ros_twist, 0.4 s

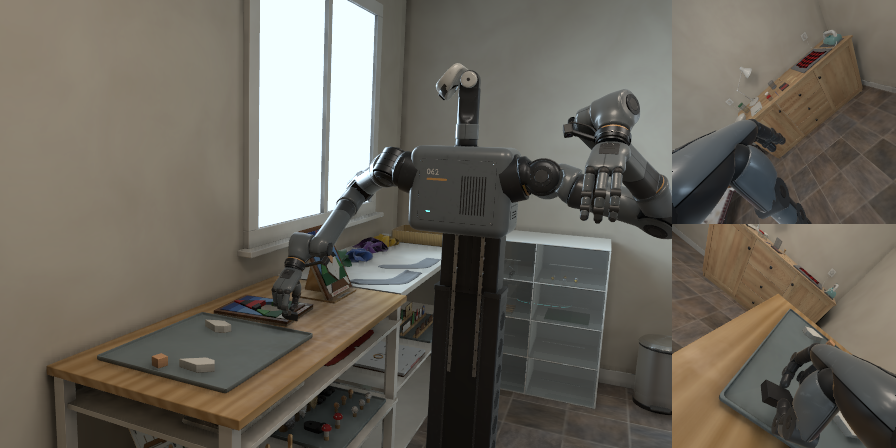R 259 -454 70, -1 1 -100, 100 2 -1, 6, tips 17 30 107, 25 61 109, 6 45 65, -13 42 58. L 479 371 476, 0 0 -100, -100 0 0, 96, tips 17 13 122, 29 -106 123, 6 -107 125, -18 -107 121. Base. Camera 1663 438 603, -87 -46 -15, -47 88 3

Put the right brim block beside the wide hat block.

right_twist: {linear: {x: -0.063, y: -0.116, z: 0.020}, angular: {x: -0.02, y: -0.01, z: 0.77}}
right_gripper: {position: 0.000}
right_thumb: {thumb_x: 0.000, thumb_y: 0.000, thumb_z: 0.000}
right_index: {index_x: 0.000, index_y: 0.000, index_z: 0.000}
right_middle: {middle_x: 0.000, middle_y: 0.000, middle_z: 0.000}
right_ring: {ring_x: 0.000, ring_y: 0.000, ring_z: 0.000}
left_twist: {linear: {x: 0.000, y: 0.000, z: 0.000}, angular: {x: 0.00, y: 0.00, z: 0.00}}
left_gripper: {position: 0.096}
left_thumb: {thumb_x: 0.000, thumb_y: 0.000, thumb_z: 0.000}
left_index: {index_x: 0.000, index_y: 0.000, index_z: 0.000}
left_middle: {middle_x: 0.000, middle_y: 0.000, middle_z: 0.000}
left_ring: {ring_x: 0.000, ring_y: 0.000, ring_z: 0.000}
cmd_vel: {linear: {x: 0.000, y: 0.000}, angular: {z: 0.000}}
